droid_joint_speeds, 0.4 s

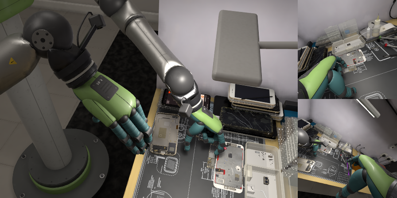R joints 52 33 -41 101 36 -90 37, 614 -177 272, 0 0 -100, 100 7 0, 96, tips 15 -12 123, 21 106 124, 4 106 125, -13 107 122, -28 104 102. L joints 55 -3 -51 32 20 -47 67, 744 17 35, 4 -33 -94, -91 -39 10, 48, tips 15 -4 124, 15 -89 124, 6 -44 74, -10 -40 66, -21 -39 60. Camera 828 -435 710, -34 59 -73, 86 50 0

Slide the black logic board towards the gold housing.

[0.00, 0.00, 0.00, 0.00, 0.00, 0.00, 0.00, 0.00, 0.000, 0.000, 0.000, 0.000, 0.000, 0.000, 0.000, 0.000, 0.000, 0.000, 0.000, 0.000, 0.000, 0.000, 0.000, 0.06, -0.02, -0.19, -0.13, 0.15, 0.10, 0.04, 0.51, 0.000, 0.000, 0.000, 0.000, 0.000, 0.000, 0.000, 0.000, 0.000, 0.000, 0.000, 0.000, 0.000, 0.000, 0.000]
